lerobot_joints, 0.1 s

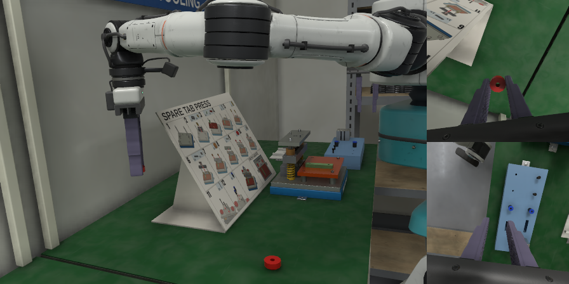R joints 101 71 -91 124 -81 96 -61, 360 -301 177, 0 0 -100, 91 42 0, 34. L joints 114 80 -111 84 94 -93 59, 422 545 163, 1 0 -100, -82 57 -1, 29. Torso joints 334. Base. Camera -244 907 370, 74 -64 -22, -66 -75 -6
{"right_j1.pos": 101.3, "right_j2.pos": 71.2, "right_j3.pos": -90.9, "right_j4.pos": 124.2, "right_j5.pos": -81.4, "right_j6.pos": 96.1, "right_j7.pos": -61.1, "right_grip.pos": 27, "left_j1.pos": 114.3, "left_j2.pos": 80.1, "left_j3.pos": -110.8, "left_j4.pos": 84.3, "left_j5.pos": 93.5, "left_j6.pos": -92.9, "left_j7.pos": 59.1, "left_grip.pos": 22, "t1.pos": 333.9, "forward.pos": 0.0, "left.pos": 0.0, "turn_left.pos": 0.0}

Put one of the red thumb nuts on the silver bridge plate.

{"right_j1.pos": 101.3, "right_j2.pos": 71.2, "right_j3.pos": -90.9, "right_j4.pos": 124.2, "right_j5.pos": -81.4, "right_j6.pos": 96.1, "right_j7.pos": -61.1, "right_grip.pos": 27, "left_j1.pos": 118.2, "left_j2.pos": 77.4, "left_j3.pos": -106.2, "left_j4.pos": 83.7, "left_j5.pos": 94.5, "left_j6.pos": -101.9, "left_j7.pos": 62.4, "left_grip.pos": 1, "t1.pos": 333.9, "forward.pos": 0.0, "left.pos": -0.1, "turn_left.pos": 0.0}
